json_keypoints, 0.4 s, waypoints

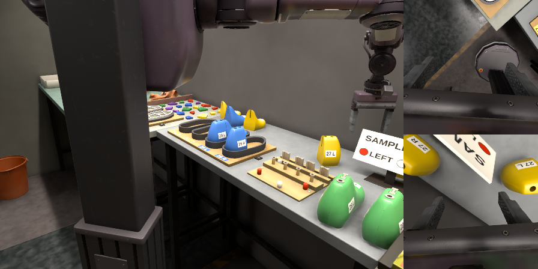R 377 -633 133, 3 -2 -100, -8 100 -2, 84. L 482 356 330, 0 0 -100, 0 -100 0, 110. Base. Camera -569 -302 430, 91 22 -35, 23 -97 0
{"right": {"points": [373.7, -630.5, 252.9, 381.6, -684.9, 134.1, 373.0, -581.1, 131.7]}, "left": {"points": [481.7, 356.1, 449.9, 481.6, 291.3, 329.8, 481.5, 421.3, 330.0]}, "base": [0.0, 0.0, 0.000]}

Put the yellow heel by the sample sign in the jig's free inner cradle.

{"right": {"points": [337.1, -712.0, 247.6, 318.9, -762.5, 128.3, 365.9, -669.6, 127.3]}, "left": {"points": [482.0, 356.2, 449.7, 481.9, 291.3, 329.6, 481.8, 421.3, 329.8]}, "base": [0.0, 0.1, 0.000]}
